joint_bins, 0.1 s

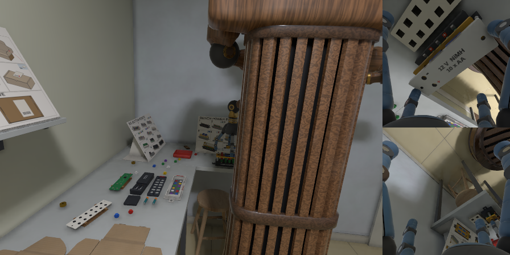R joints 81 88 -106 140 76 -81 -30, 428 -350 287, 0 0 -100, 0 100 0, 195, tips 0 -110 179, 109 0 179, 0 109 179, -109 0 179. L joints -73 82 125 123 -62 -66 29, 468 127 115, 0 0 -100, -3 -100 0, 174, tips 0 99 179, 115 0 177, 0 -95 179, -116 0 177. Torso joints 492. Base. Camera -856 294 553, 97 7 -23, 9 -100 4

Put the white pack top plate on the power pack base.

128 128 128 128 128 128 128 255 128 128 128 128 128 128 128 128 128 128 128 128 128 128 128 128 128 128 128 208 128 128 128 128 128 128 128 128 128 128 128 128 128 128 128 128
